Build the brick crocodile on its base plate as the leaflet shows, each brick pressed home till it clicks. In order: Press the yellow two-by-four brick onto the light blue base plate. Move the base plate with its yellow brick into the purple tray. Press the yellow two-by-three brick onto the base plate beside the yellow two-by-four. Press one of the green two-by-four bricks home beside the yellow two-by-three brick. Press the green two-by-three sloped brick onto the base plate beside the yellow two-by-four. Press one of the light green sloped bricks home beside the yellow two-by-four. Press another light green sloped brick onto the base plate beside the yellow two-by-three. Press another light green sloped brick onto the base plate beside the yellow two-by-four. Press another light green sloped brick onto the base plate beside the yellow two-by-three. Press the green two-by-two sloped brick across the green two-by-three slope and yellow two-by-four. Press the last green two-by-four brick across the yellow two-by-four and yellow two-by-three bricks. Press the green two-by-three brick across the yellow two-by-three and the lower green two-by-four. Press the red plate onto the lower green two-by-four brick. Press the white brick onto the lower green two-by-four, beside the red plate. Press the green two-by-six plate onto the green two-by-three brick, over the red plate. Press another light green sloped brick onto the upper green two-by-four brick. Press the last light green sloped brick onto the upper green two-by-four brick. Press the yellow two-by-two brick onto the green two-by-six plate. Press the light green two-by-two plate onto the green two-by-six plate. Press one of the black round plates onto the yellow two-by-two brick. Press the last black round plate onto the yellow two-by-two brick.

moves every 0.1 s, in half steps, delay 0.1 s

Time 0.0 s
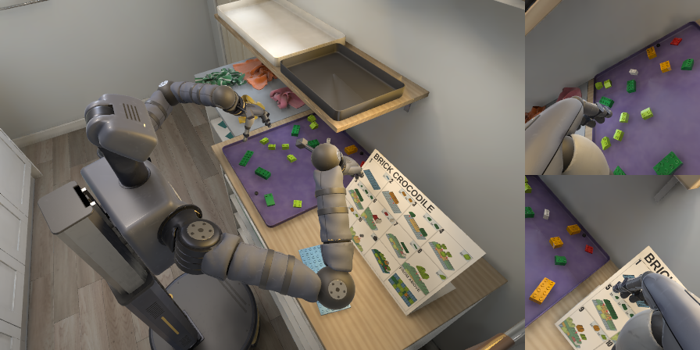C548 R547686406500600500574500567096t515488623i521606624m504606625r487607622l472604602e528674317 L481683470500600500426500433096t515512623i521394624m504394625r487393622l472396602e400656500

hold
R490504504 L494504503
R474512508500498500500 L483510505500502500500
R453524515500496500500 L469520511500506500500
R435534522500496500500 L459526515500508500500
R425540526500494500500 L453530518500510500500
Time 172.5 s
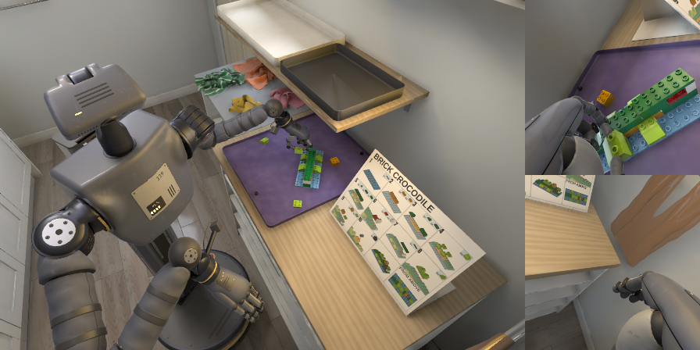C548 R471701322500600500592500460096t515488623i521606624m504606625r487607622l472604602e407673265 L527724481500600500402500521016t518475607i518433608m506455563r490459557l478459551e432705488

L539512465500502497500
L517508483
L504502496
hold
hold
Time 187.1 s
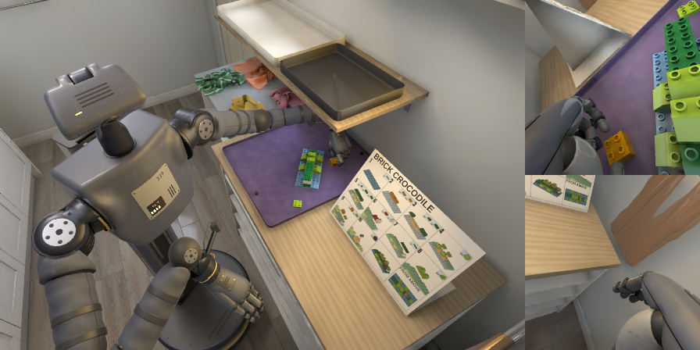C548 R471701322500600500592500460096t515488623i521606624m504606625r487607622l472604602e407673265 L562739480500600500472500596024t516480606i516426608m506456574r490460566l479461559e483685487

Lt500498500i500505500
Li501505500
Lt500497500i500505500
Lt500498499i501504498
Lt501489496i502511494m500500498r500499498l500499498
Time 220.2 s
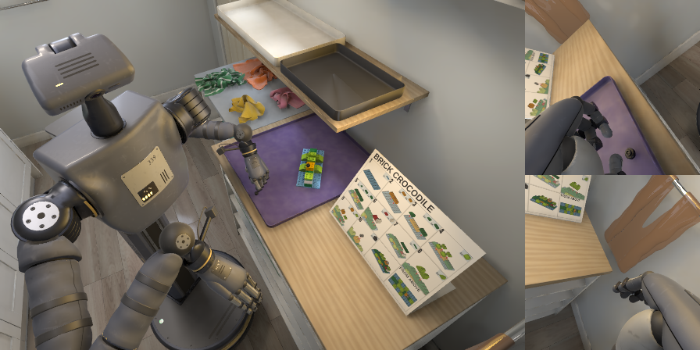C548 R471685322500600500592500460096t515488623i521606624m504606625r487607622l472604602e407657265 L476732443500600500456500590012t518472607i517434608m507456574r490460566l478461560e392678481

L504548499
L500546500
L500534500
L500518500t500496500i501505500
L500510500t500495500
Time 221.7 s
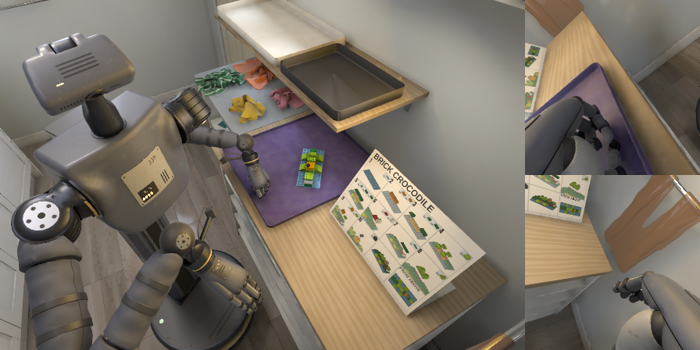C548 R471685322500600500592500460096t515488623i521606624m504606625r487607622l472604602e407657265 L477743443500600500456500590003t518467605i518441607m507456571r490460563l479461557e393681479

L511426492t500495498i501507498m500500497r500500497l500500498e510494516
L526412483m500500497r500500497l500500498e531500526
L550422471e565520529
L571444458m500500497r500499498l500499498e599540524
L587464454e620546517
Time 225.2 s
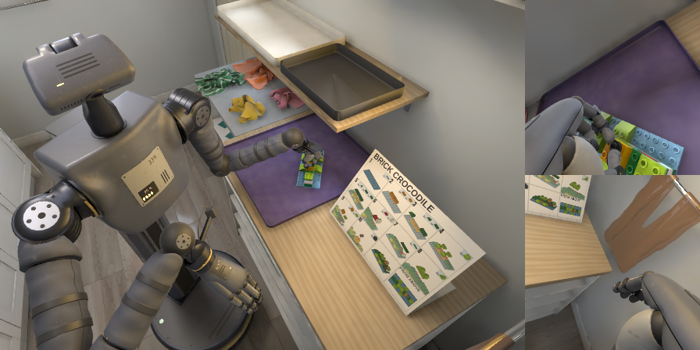C548 R471685322500600500592500460096t515488623i521606624m504606625r487607622l472604602e407657265 L534724462496600499426496433003t518467606i518442608m507455563r490458556l478458551e444708453

L500504497
L501504501
L501504504
L497504503
L494504500
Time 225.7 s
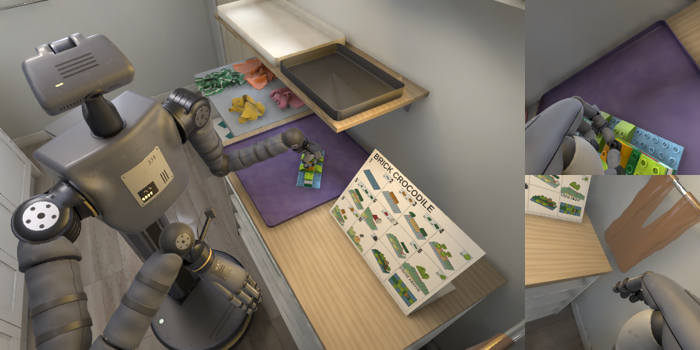C548 R471685322500600500592500460096t515488623i521606624m504606625r487607622l472604602e407657265 L534724462496600499426496433003t518467606i518441608m507455563r490458556l478458551e444708453

L497504500
L500506500
L501510499
L501514499
L500518500
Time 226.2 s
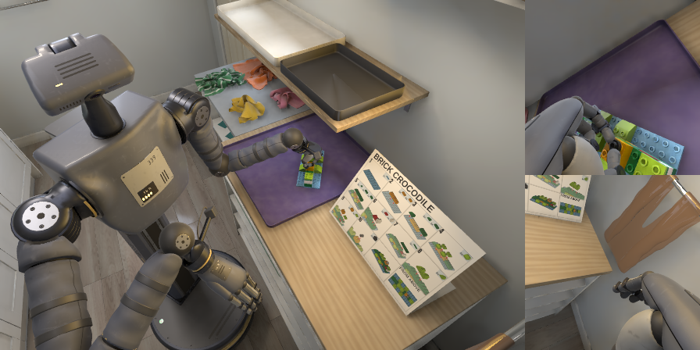C548 R470685322500600500592500460096t515488623i521606624m504606625r487607622l472604602e407657265 L533725462496600499426497433003t517466605i518441608m507455563r490458556l478458551e443708453

L500520500
L503522500t501497500i501508496r500499500
L503522500t500495499
hold
hold
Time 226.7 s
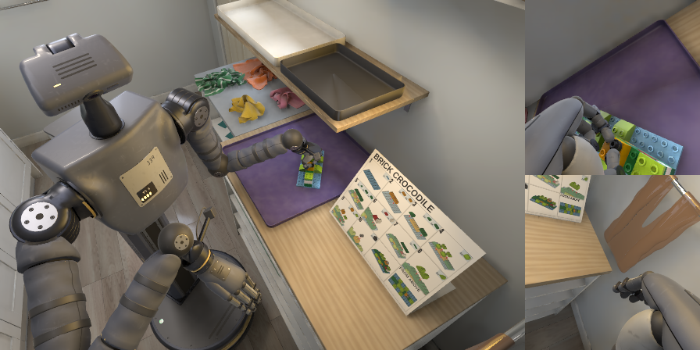C548 R470685322500600500592500460096t515488623i521606624m504606625r487607622l472604602e407657265 L533725462497600500426497433003t517466605i518441608m507455563r490457556l478458551e443708452

L501512501t501496499i501506498
L501504501t500499500i500502500
L501502501t500501500i500499500
L501500501499500501500t500503500i500498500
L501484501491500508500t500504500i500496500
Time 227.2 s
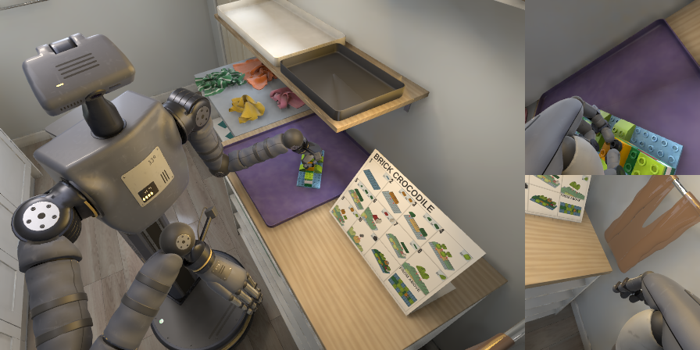C548 R471686322500600500592500460096t515488623i521606624m504606625r487607622l472604602e407657265 L533725462495600499426496433004t517467605i518440608m507455563r490457556l478458551e444708452

L500468500487500515500t500504501i500496500
L490474484491500511500t500502500i499496499m500501504r500501502l500501501
L480494472496500504500t500501501i499497500m500502507r500500504l501502505
L482508476m500501509r500501504l500502504
L492514491r500502506l501502504
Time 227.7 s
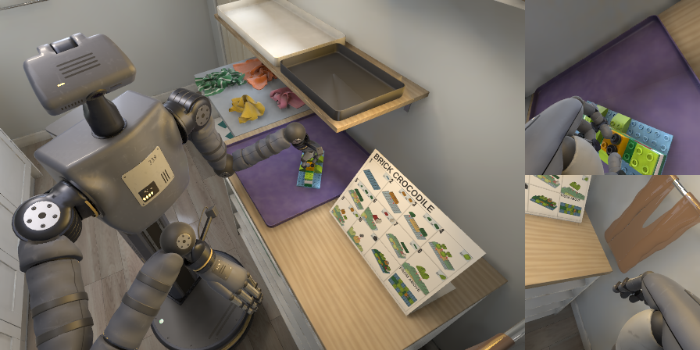C548 R471685322500600500592500460096t515488623i521606624m504606625r487607622l472604602e407657265 L530721458488599492426486434010t517471606i517435608m507457569r490458560l479460554e447708451

L499516499m499499504r500502505l500501505
L501516501m499500503r500501504
L500516500
L500518500m500500501r500500502
L499518499i499497503r500500501
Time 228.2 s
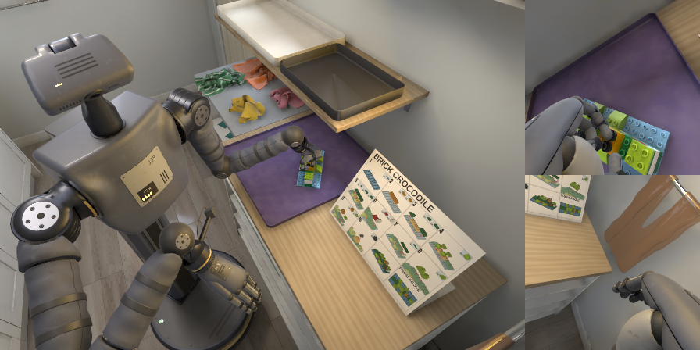C548 R470685322500600500592500460096t515488623i521606624m504606625r487607622l472604602e407657265 L530723458490599493426488434009t517471606i518438605m506457574r490460565l478461559e446708450

Li499496504
L499508499
L499500499i499495505
L500490500i499495505
L500482500i499495504
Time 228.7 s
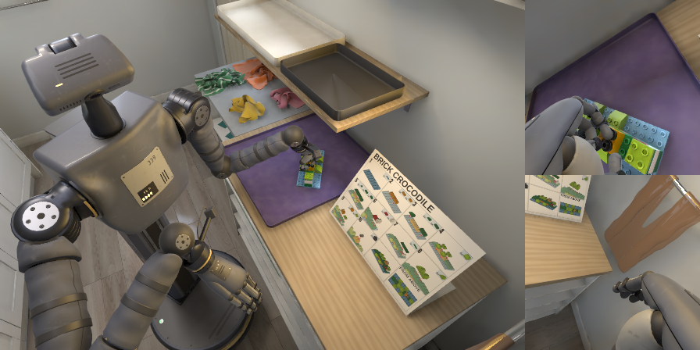C548 R471686322500600500592500460096t515488623i521606624m504606625r487607622l472604602e407657265 L530723458489599493426487434010t517471606i518436608m506457574r490460566l478461559e446708450

L500484500i499498501
Li500502498e506498509
hold
hold
L501502501i500501499
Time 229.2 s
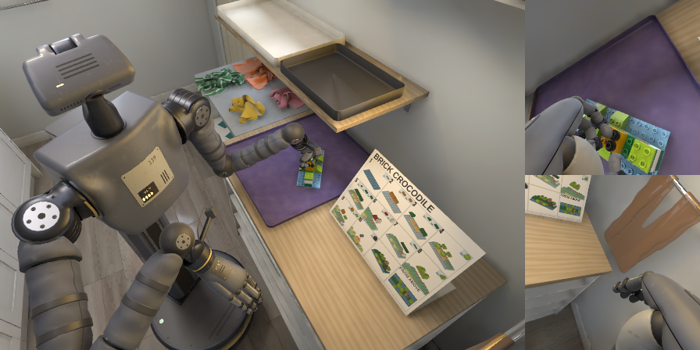C548 R471685322500600500592500460096t515488623i521606624m504606625r487607622l472604602e407657265 L530720457488599492426486434011t517471606i517434609m506457574r490460566l478461559e447708452

L503504503
L501510501
L501516501
L499518501
L499516501
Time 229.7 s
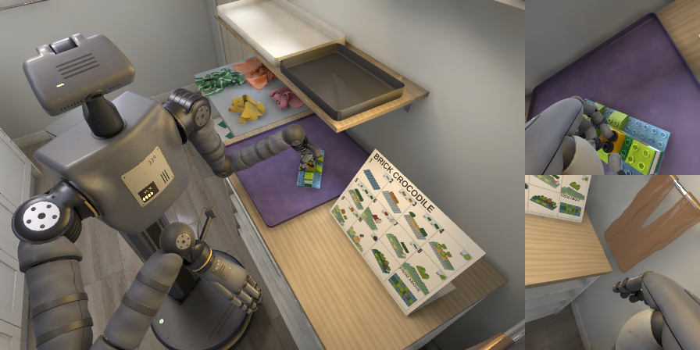C548 R471685322500600500592500460096t515488623i521606624m504606625r487607622l472604602e407657265 L531723458488599492426486434010t517471606i517435607m506457574r490460566l478461559e447708452

L499520499
L497522497
L497522497
Li499498504
L496510496i499497505
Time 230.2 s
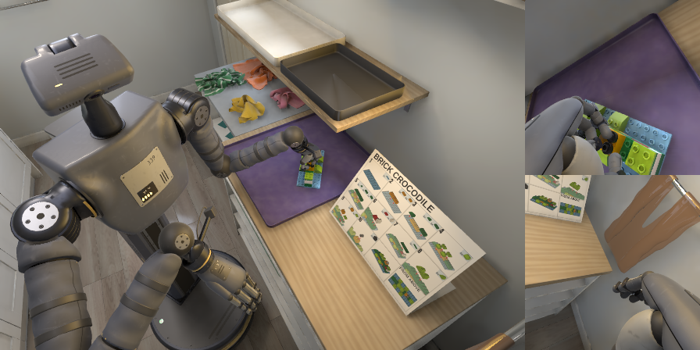C548 R470685322500600500592500460096t515488623i521606624m504606625r487607622l472604602e407657265 L531724459490599493426488433009t517471606i518437604m506457574r490460566l478461559e445708451

L496498496i499496506
L497488497
L499482499i499497504
L500484500i499499501
Li500501498
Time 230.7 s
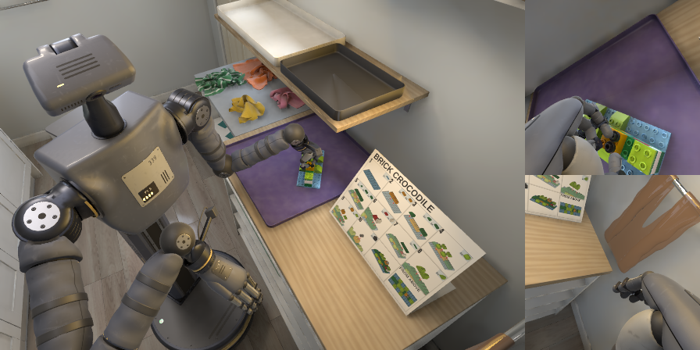C548 R471686322500600500592500460096t515488623i521606624m504606625r487607622l472604602e407658265 L530721458488599492426486434011t517471606i517433611m506457574r490460566l478461559e447708451

hold
Li500502498
Li500501499
L500502500
L499506501
L499512501
L500516500
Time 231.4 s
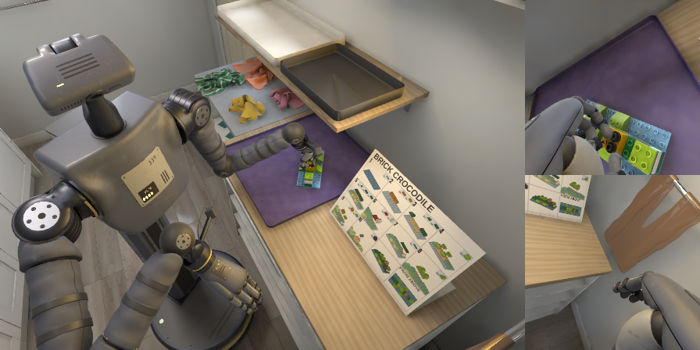C548 R471685322500600500592500460096t515488623i521606624m504606625r487607622l472604602e407657265 L530721458488599492426486434010t517471606i517435608m506457574r490460566l478461559e447708451

L500516500
L500516500
L499520499
L497524497
L497524497i499498503
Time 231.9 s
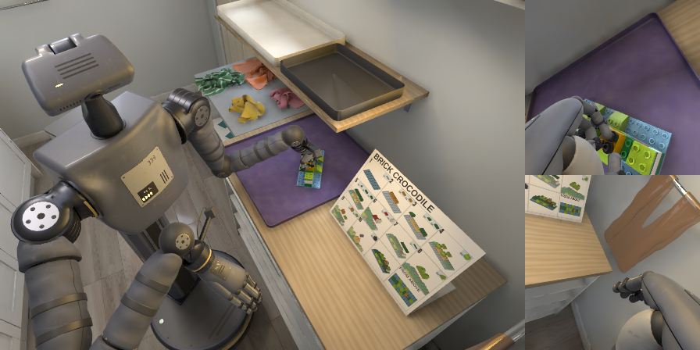C548 R470685322500600500592500460096t515488623i521606624m504606625r487607622l472604602e407657265 L531724459490599493426488433009t517471606i518437605m506457574r490460566l478461559e445708451

Li499497504
L497510494i499497505
L497496494i499496506
L497486497i499496506
L499482499
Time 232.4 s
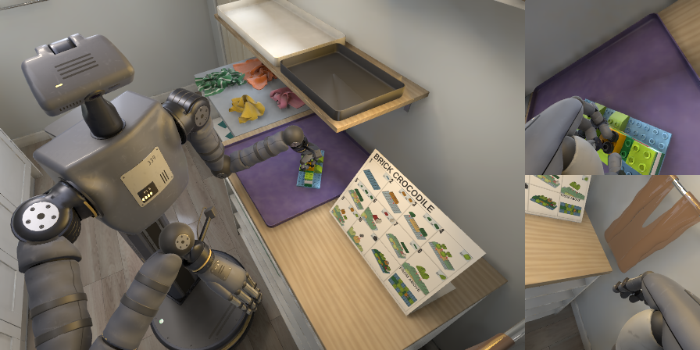C548 R471686322500600500592500460096t515488623i521606624m504606625r487607622l472604602e407658265 L530723458489599493426487434010t517471606i518435608m506457574r490460566l478461559e446709451

L500484500i499499501
Li500502498
Li500502497
hold
L500496500501500499500i500501499
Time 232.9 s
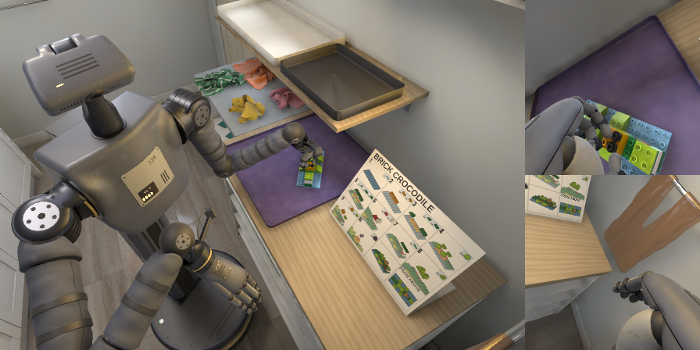C548 R471685322500600500592500460096t515488623i521606624m504606625r487607622l472604602e407657265 L530720458488599492426486434010t517471606i517434609m506457574r490460566l478461559e448708451

L499476499510500487500
L493450499516500476500
L487424507510500482500e498494518
L481410518504500493500t500505500i500496500
L470416541t499512501i499488500
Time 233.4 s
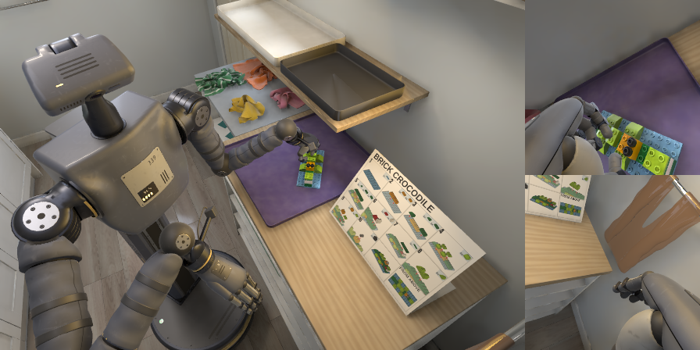C548 R471685322500600500592500460096t515488623i521606624m504606625r487607622l472604602e407657265 L528705460501600500426501433011t517472606i517434608m506457574r490460566l478461559e448707455

L456436560t498512501i499489499
L441462574t498508500i499492499
L434482581
L433494583t500501499
L436500580
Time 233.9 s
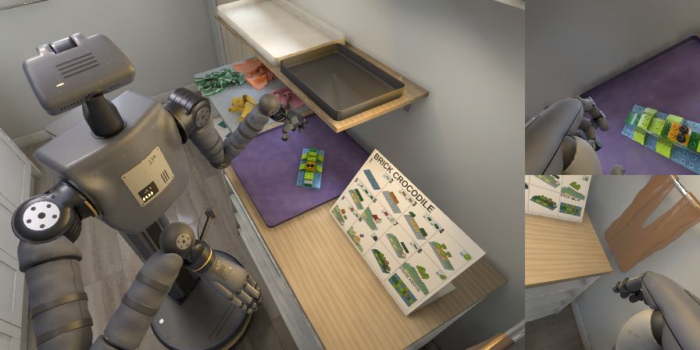C548 R471685322500600500592500460096t515488623i521606624m504606625r487607622l472604602e407657265 L515696477501600500426501433028t515483607i516423607m506457574r490460566l478461559e443706461

L450510563
L468514542
L484510521
hold
hold
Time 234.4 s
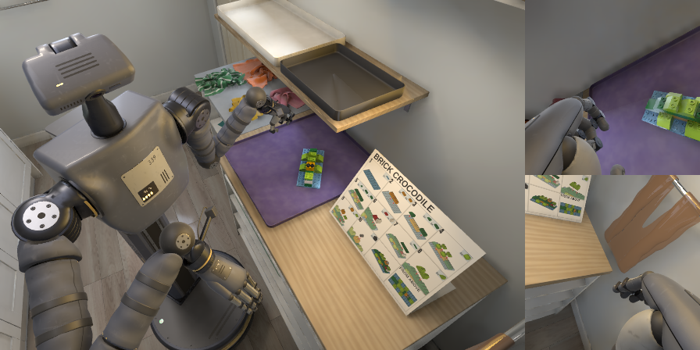C548 R471685322500600500592500460096t515488623i521606624m504606625r487607622l472604602e407657265 L505698489500600500425500433029t516483607i516422607m506457574r490460566l478461559e431705462

hold
hold
hold
hold
hold
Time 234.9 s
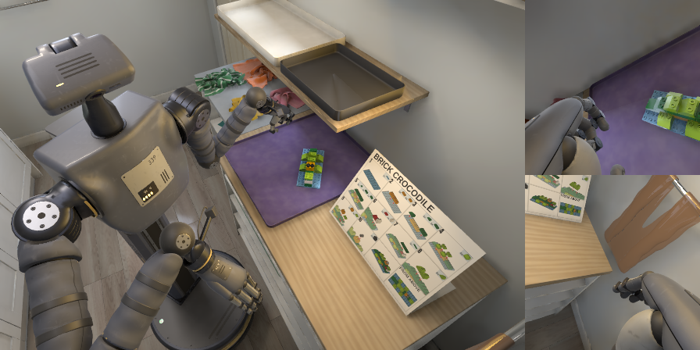C548 R471685322500600500592500460096t515488623i521606624m504606625r487607622l472604602e407657265 L505698489500600500426501433029t516483607i516422607m506457574r490460566l478461559e431705462

hold
hold
hold
hold
hold
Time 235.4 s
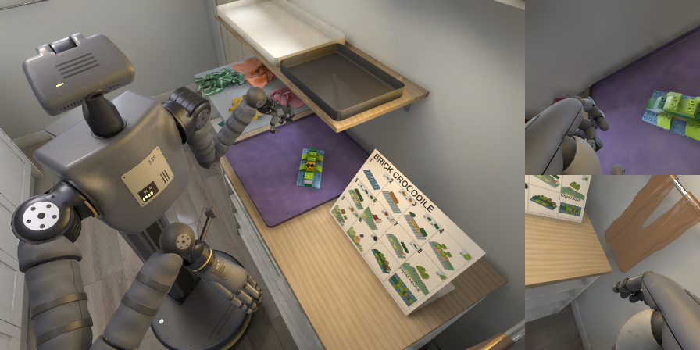C548 R471685322500600500592500460096t515488623i521606624m504606625r487607622l472604602e407657265 L505698489500600500426501433029t516483607i516422607m506457574r490460566l478461559e431705462

done
